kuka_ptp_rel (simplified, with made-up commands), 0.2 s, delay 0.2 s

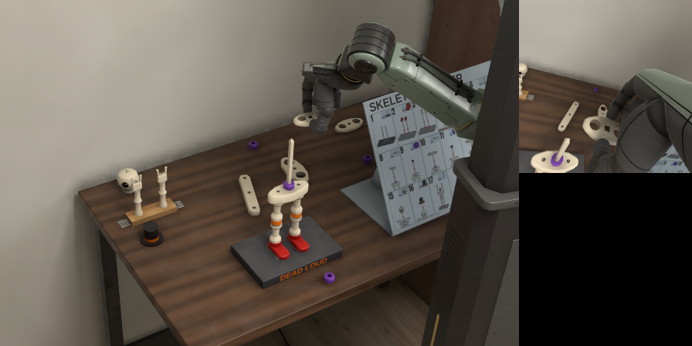R joints -78 -18 143 -37 -106 71, 251 255 309, 1 18 -98, 99 -11 0, 19, tips 22 29 129, 23 82 130, 8 53 80, -13 50 70. Torso joints 775. Base. Camera -1049 776 1216, 76 -25 -60, -28 -96 3

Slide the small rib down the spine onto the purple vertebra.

PTP_REL {A1 -1.35, A2 0.50, A3 -1.53, A4 0.79, A5 1.65, A6 -1.15}
GRIP(15.0)
